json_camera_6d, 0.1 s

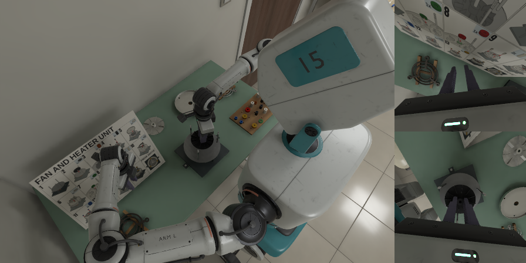R 22 25 981, 0 52 86, -26 -83 50, 20. L -264 211 925, 0 52 85, 19 -84 51, 26. Camera 1809, 0 -52 -85
{"right": {"position": [0.022, 0.025, 0.981], "rotation": [-0.965, 0.223, -0.137, -0.261, -0.826, 0.500], "gripper": 0.020}, "left": {"position": [-0.264, 0.211, 0.925], "rotation": [-0.982, -0.159, 0.100, 0.188, -0.838, 0.512], "gripper": 0.026}}

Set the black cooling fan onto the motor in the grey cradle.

{"right": {"position": [0.022, 0.031, 0.991], "rotation": [-0.965, 0.223, -0.137, -0.262, -0.826, 0.499], "gripper": 0.000}, "left": {"position": [-0.264, 0.211, 0.925], "rotation": [-0.982, -0.159, 0.100, 0.188, -0.838, 0.512], "gripper": 0.026}}
